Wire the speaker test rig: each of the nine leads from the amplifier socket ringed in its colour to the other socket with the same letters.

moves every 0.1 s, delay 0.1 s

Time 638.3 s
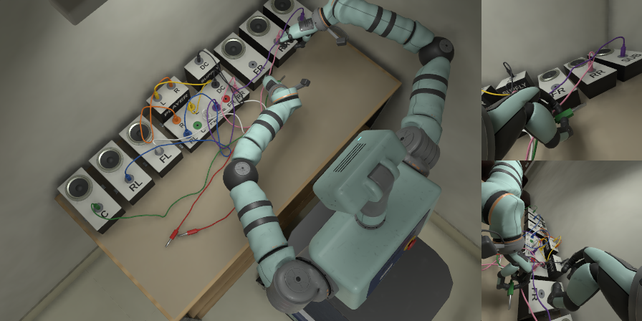C571 R536800446474597496404474487012t514522591i514557591m506537562e635780427 L528839435528591531574501433002t515469590i515449591m506462553e499785340

L478476481487504513500t503482488i504517488
L479480482487504513500t503480487i505519487
L478485482487504513500i504519487e498482499
L478489481487504513500t503479486i505520486
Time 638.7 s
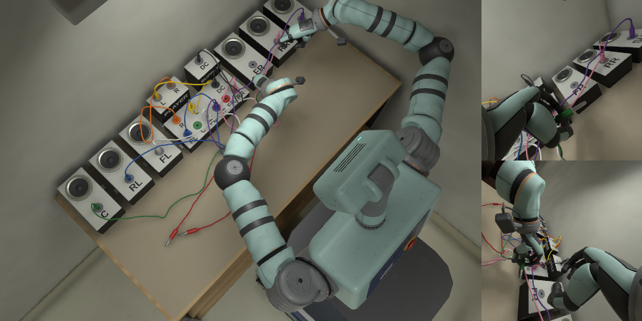C571 R536800446474597496404474487012t514522591i514557591m506537562e635780427 L517830427511599512570501429002t515469590i515449591m506462552e494775338

L478491481488504513500t502481488i504518488
L479492482488504513500t503479486i505520486
L479493482488503513500t502483490i504517490
L479493481489503513500t501487493i502513493
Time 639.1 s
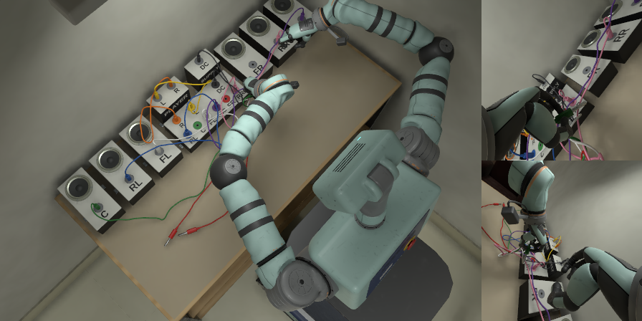C571 R536800446474597496404474487012t514522591i514557591m506537562e635780427 L507826419491599493565500424001t515469590i515449591m506462552e492769337

L479493481489504514500t501491495i502510495
L479494481489504514500
L478493482489504514500t501489494i502511494
L478494481489504514500t501490495i502510495
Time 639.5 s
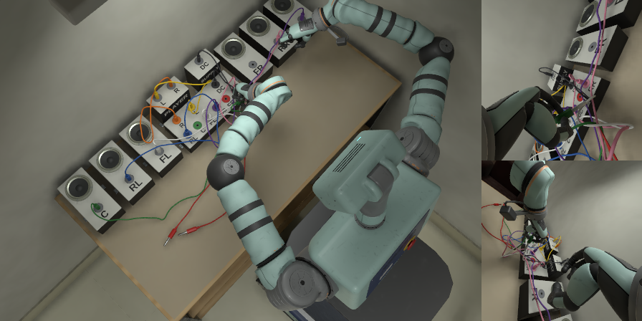C571 R536800446474597496404474487012t514522591i514557591m506537562e635780427 L497824410470593478561500420002t515469590i515449592m506462552e491766335

L478495482490504514500
L478496484491503514500
L475499488491503513500
L472502493492503512500
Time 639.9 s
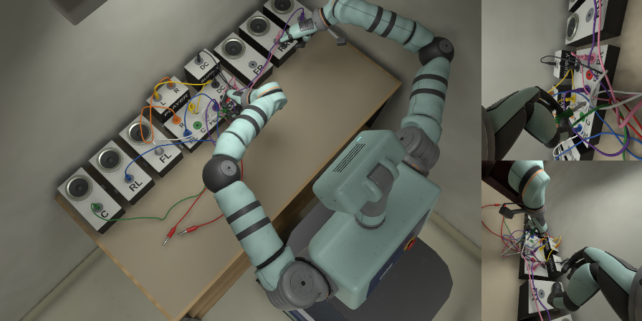C571 R536800446474597496404474487012t514522591i514557591m506537562e635780427 L486822403450580467556500417002t515469591i515449592m506462552e488763334

L469506498493503511500
L468508501494503511500
L470510502495502510500t501489494i502512494
L475511502496502508500t501487492i502514492
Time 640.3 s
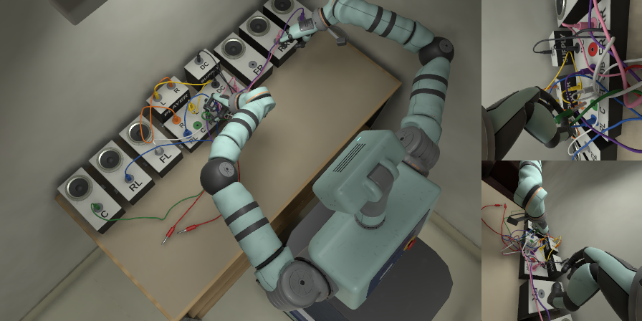C571 R536800446474597496404474487012t514522591i514557591m506537562e635780427 L472824402436566461552500415002t515469591i515449592m506462552e487767333

L482512500497502505500t501484491i503515491
L489511499498501503500t502482489i503517489
L495509499t502486492i498514492
L499506499t502490494i500511494
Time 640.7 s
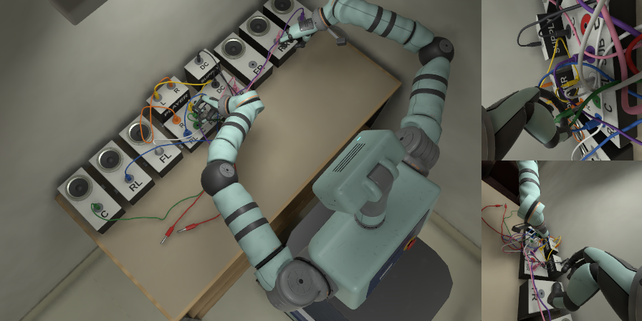C571 R536800446474597496404474487012t514522591i514557591m506537562e635780427 L463830403430558459550499414001t514469590i517449592m506462552e487773334

L500503498
hold
hold
hold
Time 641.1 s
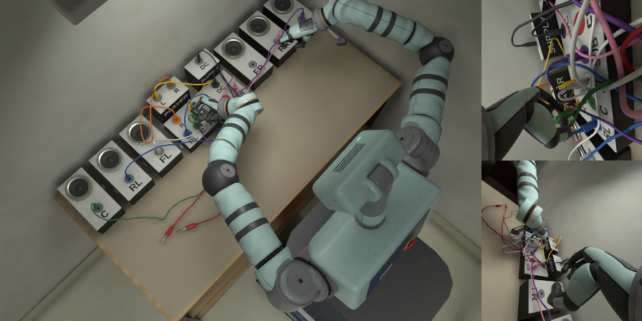C571 R536800446474597496404474487012t514522591i514557591m506537562e635780427 L463832403429558459550500413002t514469590i515449592m506462552e488775334

hold
hold
L501495498499500503500e506499503
L501492498498500506500
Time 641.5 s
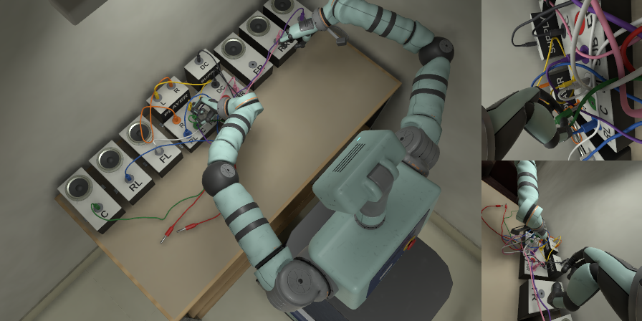C571 R536800446474597496404474487012t514522591i514557591m506537562e635780427 L463832403429558459550500413002t514469590i515449592m506462552e487775334

L502489498497500508500
L502488498496500509500
L502488498495500512500
L502489498494500513500
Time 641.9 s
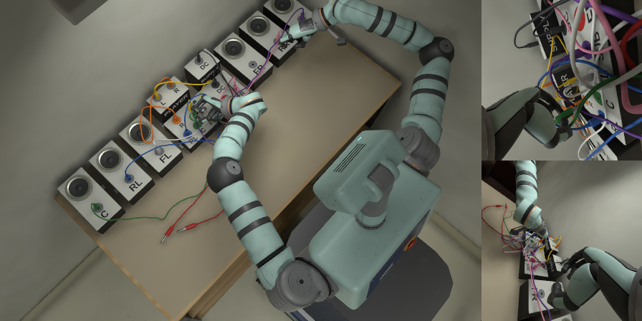C571 R536800446474597496404474487012t514522591i514557591m506537562e635780427 L463828403423547456550501413002t514469590i515449592m506462552e491774336

L502491498495500512500
L502494498496500511500
L501496498
L501498498499500502500
